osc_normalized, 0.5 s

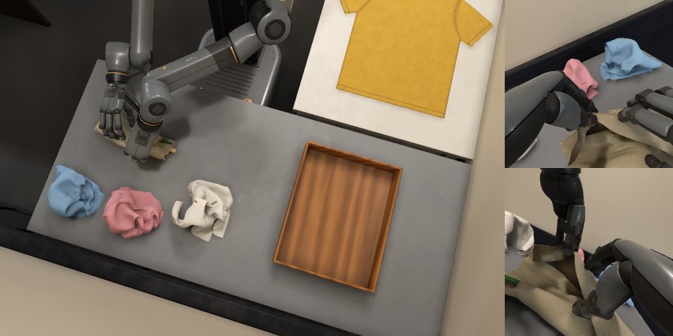R 567 -129 70, 61 28 -74, 77 1 64, 57, tips 17 10 123, 27 84 124, 6 84 124, -16 84 121. L 620 -68 97, 1 -31 -95, -100 -1 -1, 0, tips 17 -40 125, 24 -54 126, 6 -52 127, -13 -47 121. Base. Camera 783 347 1165, -19 -6 -98, -30 95 0

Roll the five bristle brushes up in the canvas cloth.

[0.126, -0.004, -0.028, 0.000, 0.000, 0.000, -0.20, 0.000, 0.000, 0.000, 0.000, 0.000, 0.000, 0.000, 0.000, 0.000, 0.000, 0.000, 0.000, -0.001, 0.002, -0.001, 0.000, 0.000, 0.000, 1.00, 0.000, 0.000, 0.000, 0.000, 0.000, 0.000, 0.000, 0.000, 0.000, 0.000, 0.000, 0.000, 0.000, 0.000, 0.000]
